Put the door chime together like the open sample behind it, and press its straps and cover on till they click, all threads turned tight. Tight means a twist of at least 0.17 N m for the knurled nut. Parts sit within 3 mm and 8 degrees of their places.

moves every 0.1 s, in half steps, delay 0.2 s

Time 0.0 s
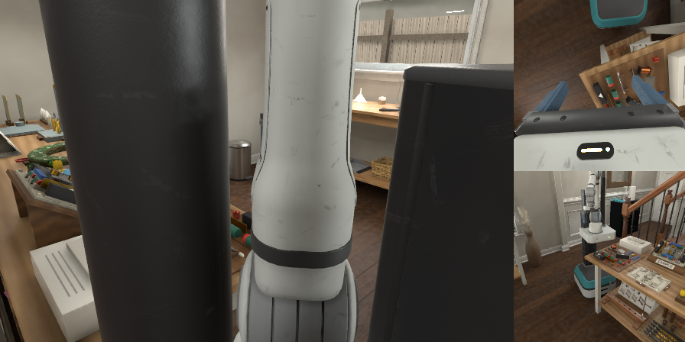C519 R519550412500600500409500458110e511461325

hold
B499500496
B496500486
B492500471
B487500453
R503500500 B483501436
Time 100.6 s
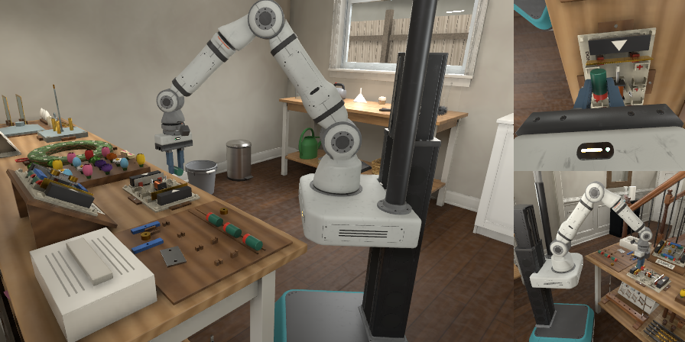C519 R431595526500600499426499433024e504480516

R468542549
R486552520
R495546507
R500530500
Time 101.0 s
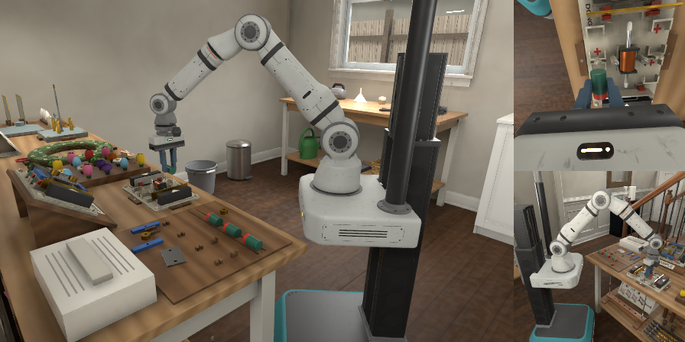C519 R423603537500600499426500433024e496488522

R502514499
hold
R500498500
hold
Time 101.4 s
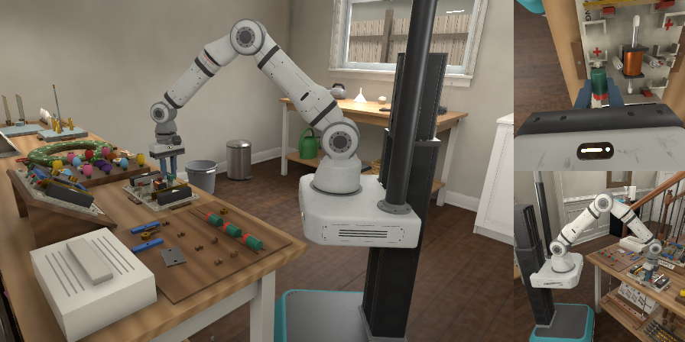C519 R423607537500600500426500433024e494490522

hold
R502502499
R502506499
R500510497
R500510500
R500512500
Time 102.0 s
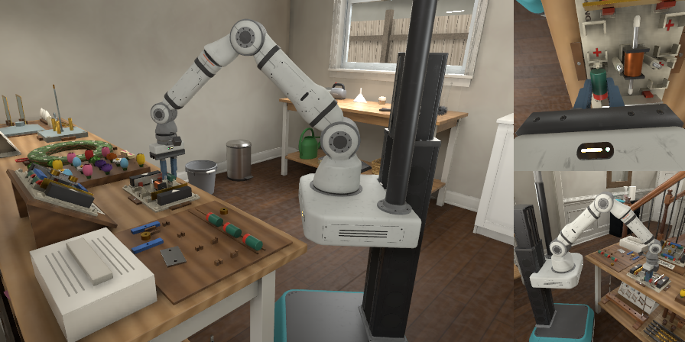C519 R423608537500600500426500433024e493490522

R500516500
R500520500
R502520499
hold
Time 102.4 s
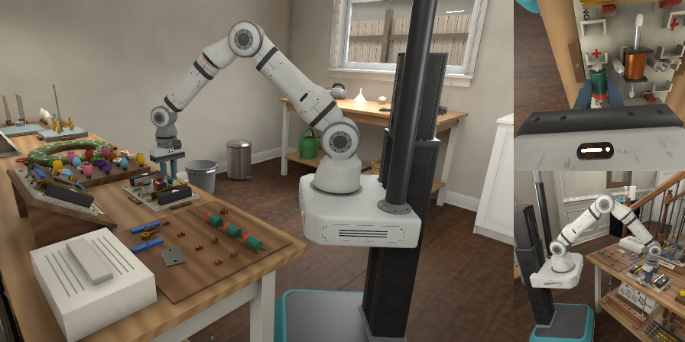C519 R423611537499600500426499433024e492492522

R500508500
hold
hold
R500508500500500500510
R500508500500500500506
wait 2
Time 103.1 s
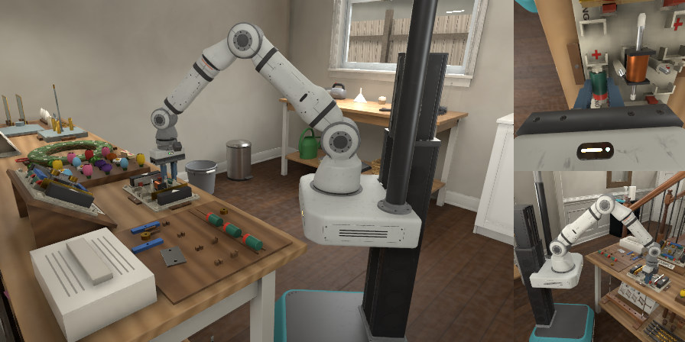C519 R423612537499600500426499433026e491492523

R500492500
R503476500
R502456499
R502436499
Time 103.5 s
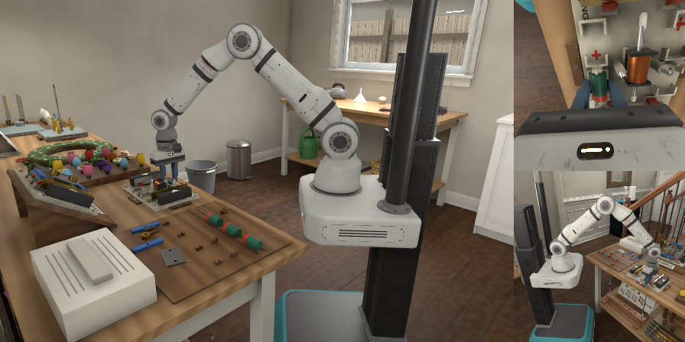C519 R423612537499600500426499433030e492492522

R509430486
R524438466
R541458438499500498504
R560480411
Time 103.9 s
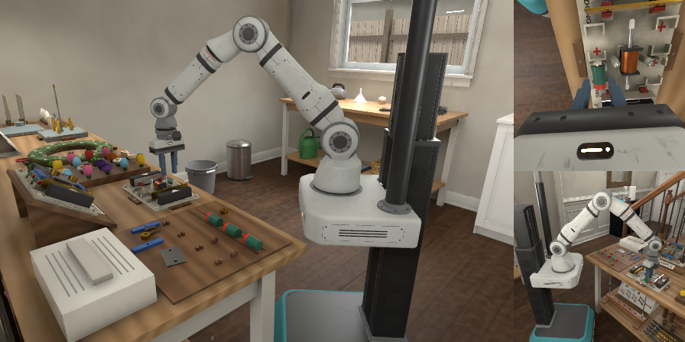C519 R425598534499600500426499433030e499485520

R574496393
R579500386
R577500388
R577500388500500500500
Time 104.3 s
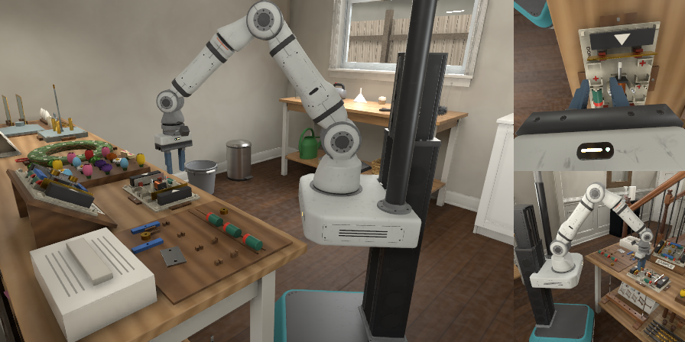C519 R437596516500600500426499433034e509476510

R579500386
R578498385
R576500386
R576500386
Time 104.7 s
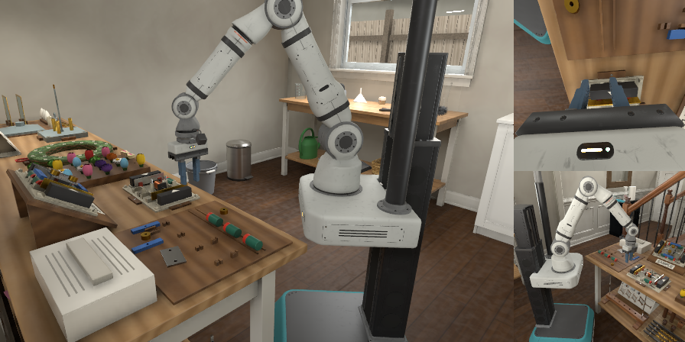C519 R454596493499600500426500433034e520471500

R567508400
R554522422
R533536450
R515540474
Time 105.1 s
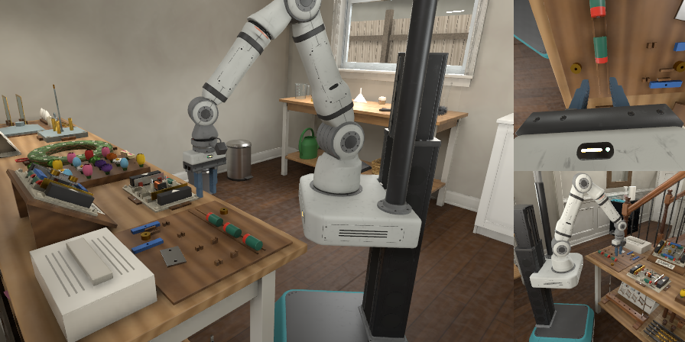C519 R469597470499600500426500433034e526469493

R505532490
hold
R500502500
hold
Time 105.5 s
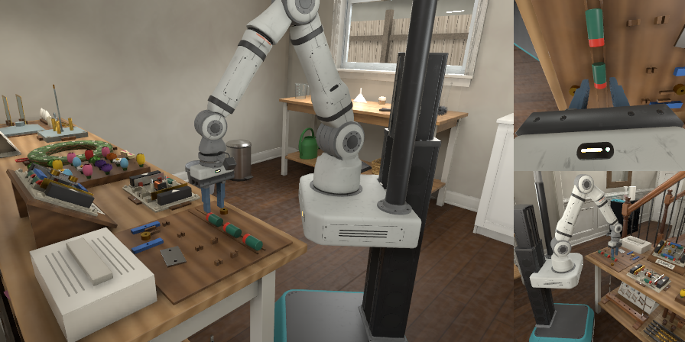C519 R471604466500600500426500433034e523471489

hold
R500508500
R500518500
R500528500
